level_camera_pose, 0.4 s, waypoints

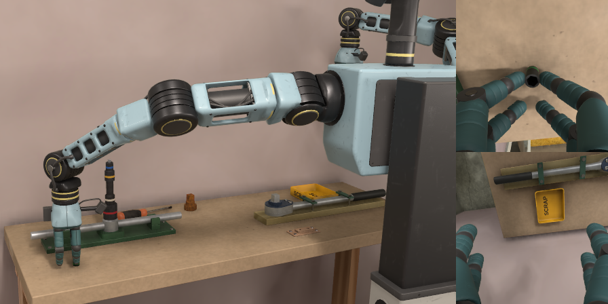R 383 202 1792, 0 100 0, -93 0 -36, 112, tips 19 -66 131, 19 66 131, -19 66 131, -19 -66 131. L -355 544 1221, 0 100 0, 32 0 -95, 13, tips 19 15 132, 19 -14 131, -19 -14 131, -19 12 132. Base. Camera 568, 1 23 97, 100 -3 0
R596551698500600500407500464112t500500500i500500500m500500500r500500500 L411636555500600500532500405013t500500500i500500500m500500500r500500500 B500500500

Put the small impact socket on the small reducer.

L411636555500600500532500405011i500501500m500508500r500492500
